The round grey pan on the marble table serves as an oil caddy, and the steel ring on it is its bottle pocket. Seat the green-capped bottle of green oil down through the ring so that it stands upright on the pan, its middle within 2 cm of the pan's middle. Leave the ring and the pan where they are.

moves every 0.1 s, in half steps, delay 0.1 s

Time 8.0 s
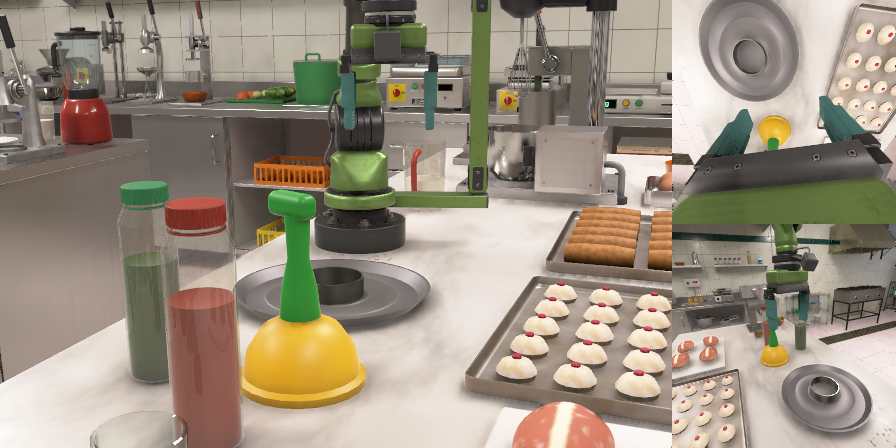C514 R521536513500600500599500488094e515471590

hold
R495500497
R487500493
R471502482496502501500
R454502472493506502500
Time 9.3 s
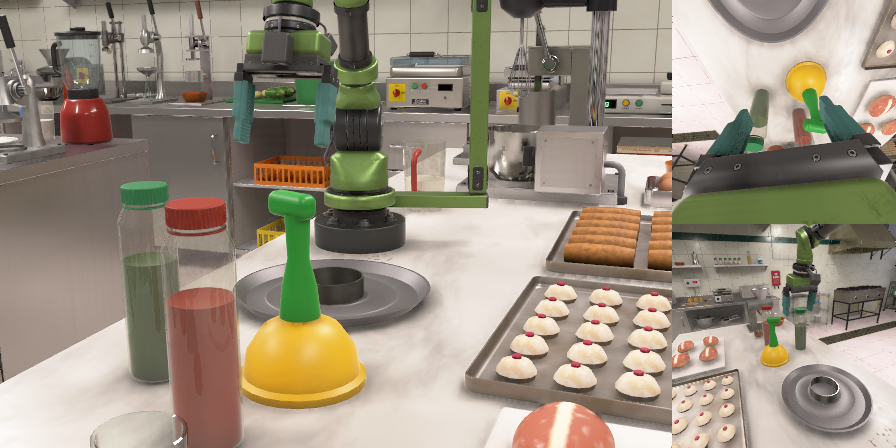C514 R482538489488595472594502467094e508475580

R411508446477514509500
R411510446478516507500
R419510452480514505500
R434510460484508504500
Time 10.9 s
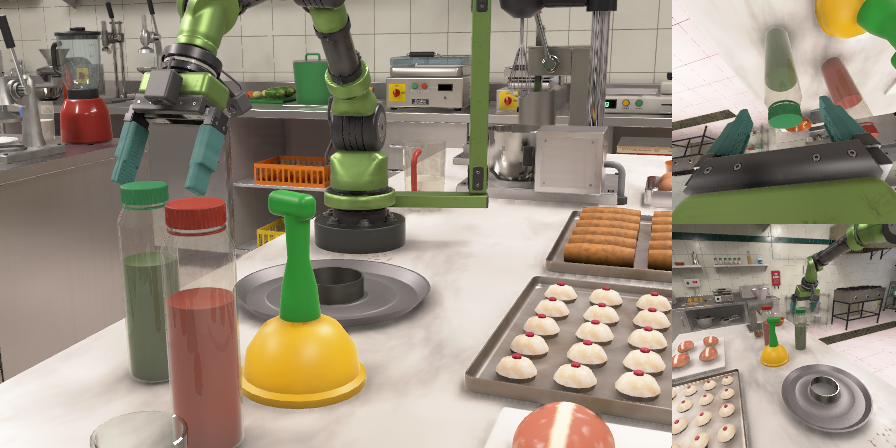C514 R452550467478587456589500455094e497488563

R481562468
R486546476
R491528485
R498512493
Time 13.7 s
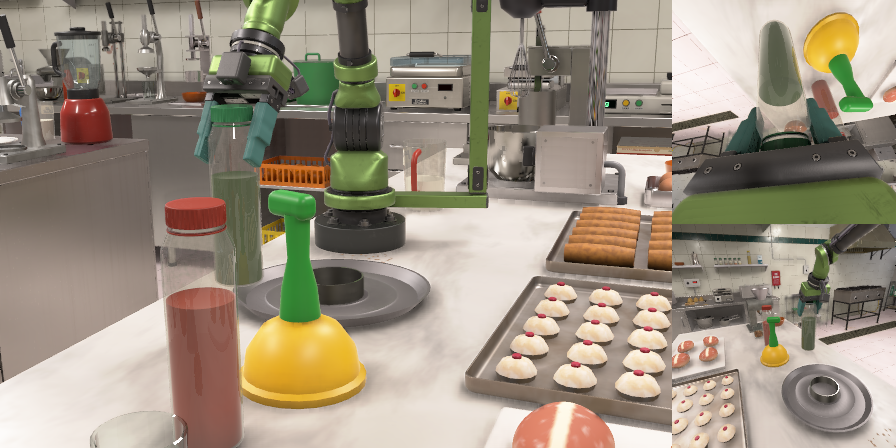C514 R474542495477586455589500455061e509471592

R565506585
R565506585
R565504585
R563504584
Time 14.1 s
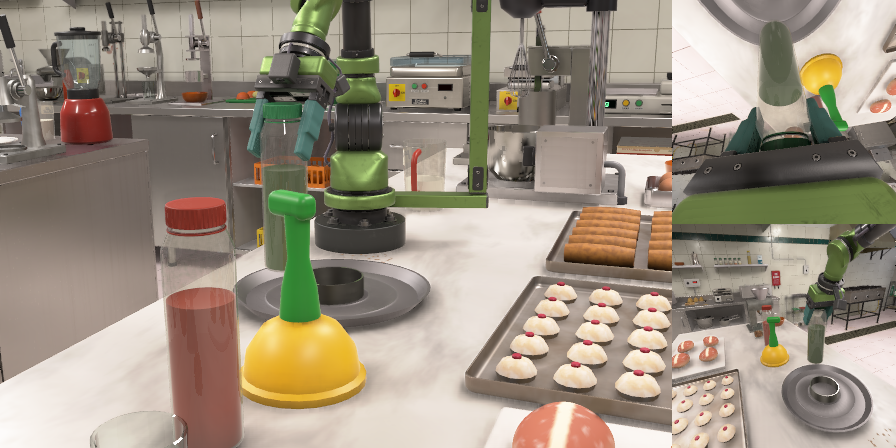C514 R488543514477586455589500455061e512468612

R557506575
R548506562
R533506541
R519508523
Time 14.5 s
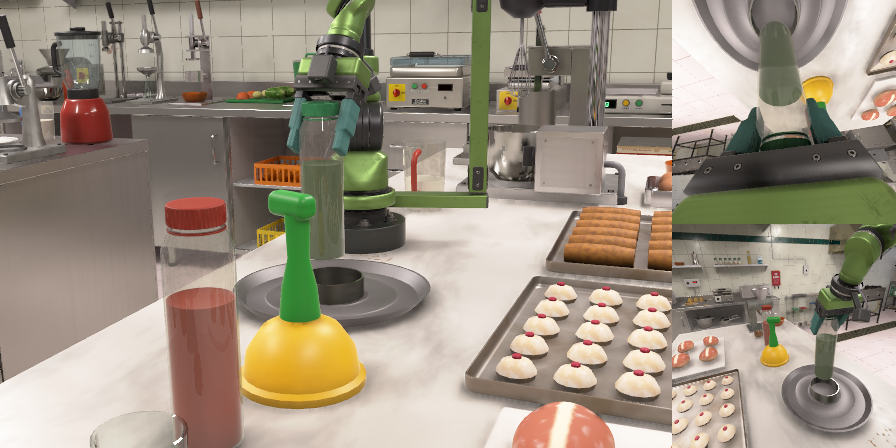C514 R498545527477586455589500455061e513470626

hold
R503500503
hold
hold
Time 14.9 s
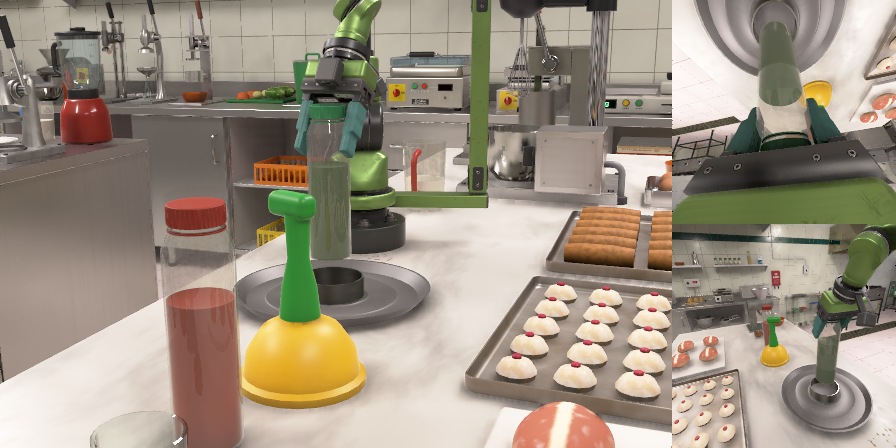C514 R499546529477587456589500455061e513470627

R500510498
R500522498
R500540500
R500552500
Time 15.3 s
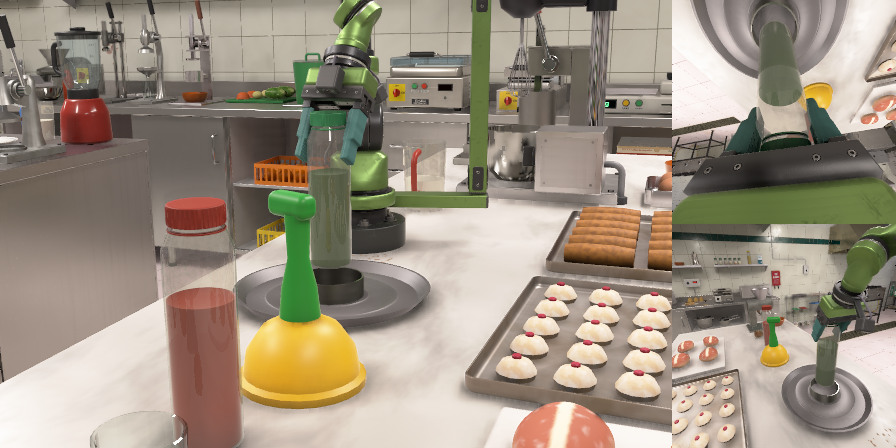C514 R499551528477587456589500455061e513469625

R500546500
R498534501
R500522500
R500514500
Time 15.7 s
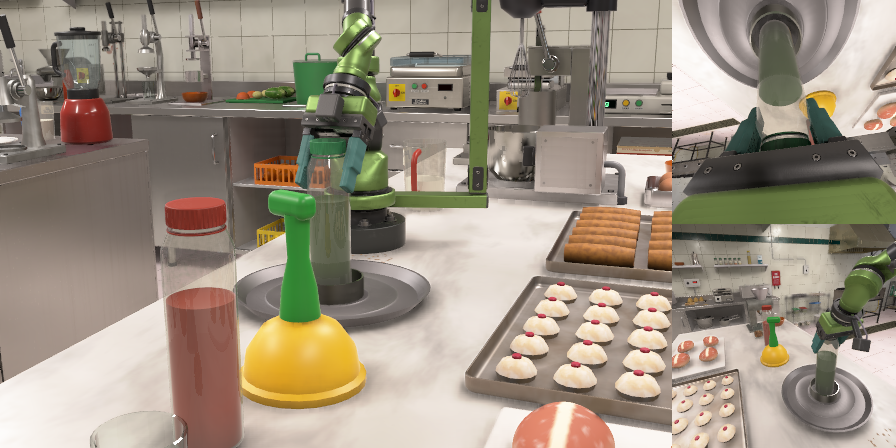C514 R499559528477587456589500455061e513469620

R500506500
hold
hold
R500502500500502500533
hold
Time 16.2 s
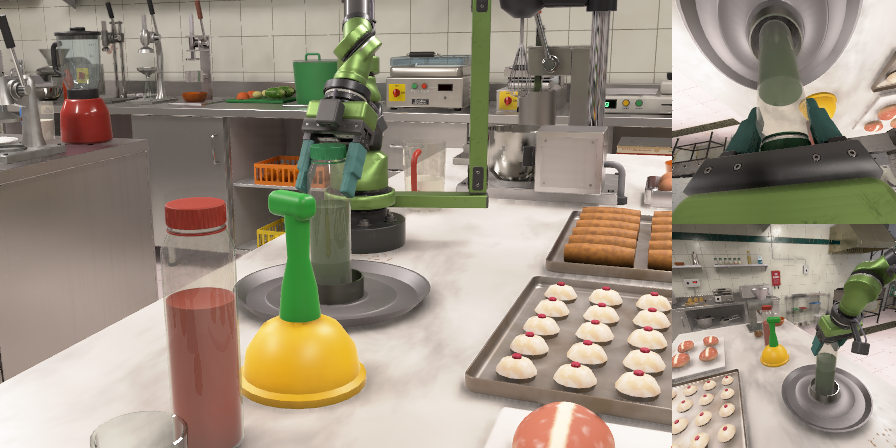C514 R499560528477587456589500455061e513469620

hold
hold
hold
hold
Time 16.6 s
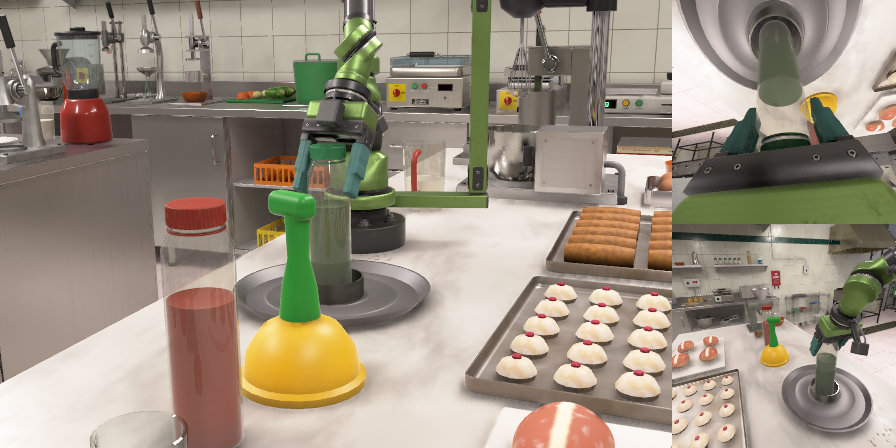C514 R499560528477587456589500454092e513469619

hold
hold
R501494502
R504486507
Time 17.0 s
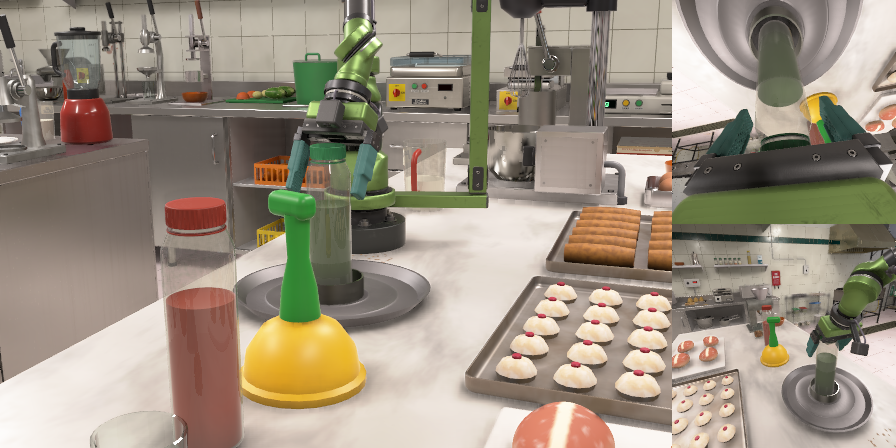C514 R499560528477587456589500454094e513469620

R507472514
R511456523
R517438531
R521424538
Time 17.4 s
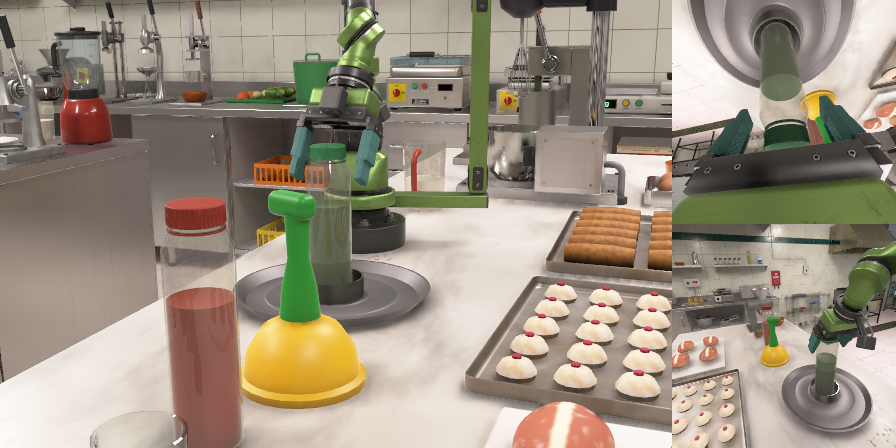C514 R501550533477586455589500454094e513471631

R521422540
R518432536
R514448526
R510466517
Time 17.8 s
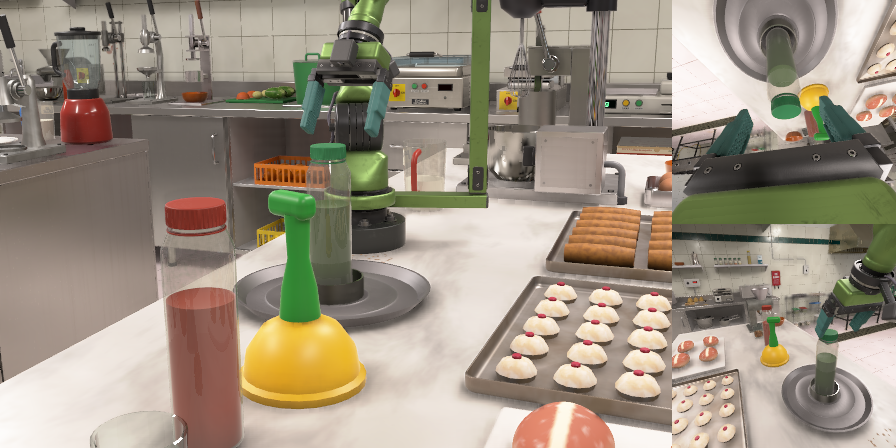C514 R505536541477586455589500454094e512475644

R506482510
hold
hold
hold
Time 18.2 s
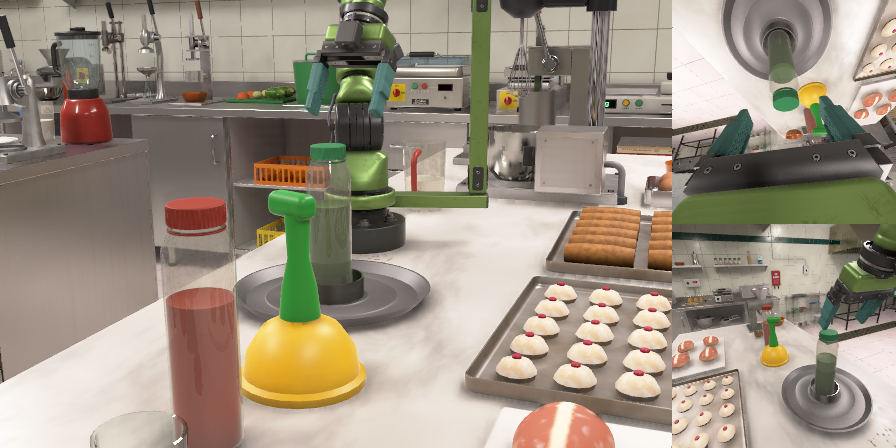C514 R506533542477587456589500454094e512476645

hold
hold
hold
hold
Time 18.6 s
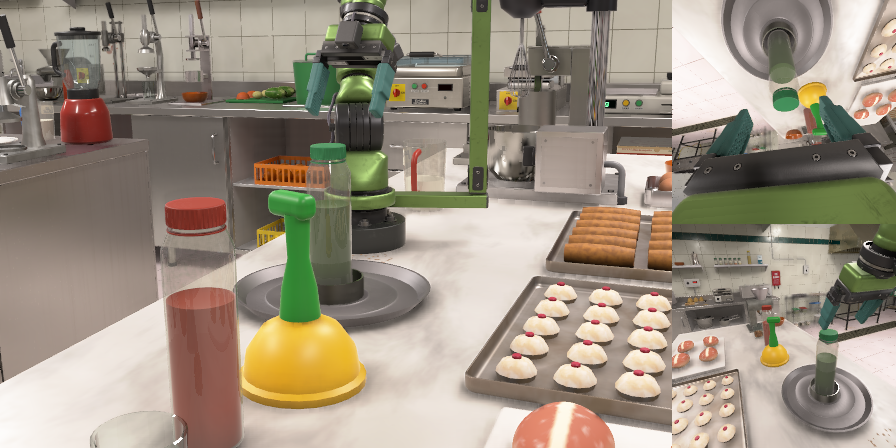C514 R506533542477587456589500454094e512476645

hold
hold
hold
hold
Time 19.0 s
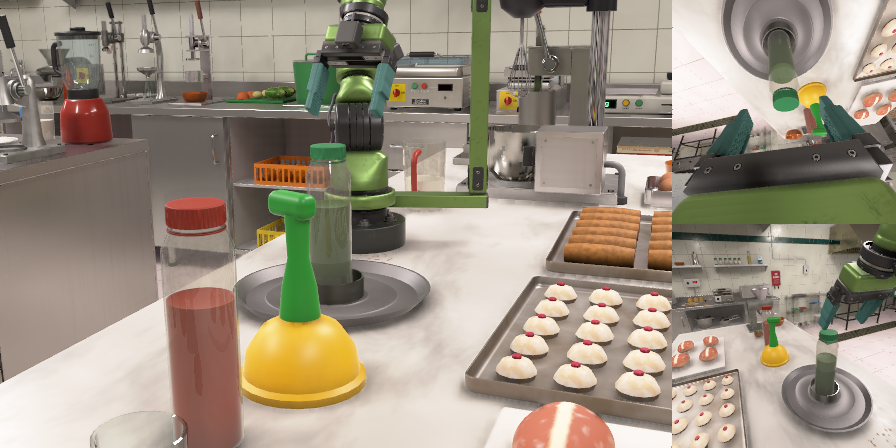C514 R506533542477587456589500454094e512476645

done
